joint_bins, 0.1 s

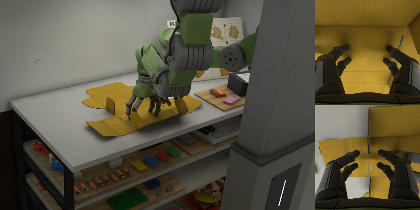R joints -12 5 28 60 51 -133 -30, 463 -110 49, -21 -1 -98, -1 100 -1, 42, tips 19 -25 146, 18 32 147, -18 32 147, -18 -33 146. L joints -23 1 26 63 35 -109 -31, 467 35 17, 1 0 -100, -2 100 0, 86, tips 18 51 146, 18 -51 146, -18 -51 146, -18 50 146. Torso joints 816. Base. Camera -706 965 826, 68 -58 -45, -62 -78 8

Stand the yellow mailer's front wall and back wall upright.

129 131 132 125 132 123 131 76 128 128 128 128 126 128 128 127 128 128 129 128 128 128 128 128 128 128 128 184 128 128 128 128 128 128 128 128 128 128 128 128 128 128 128 128
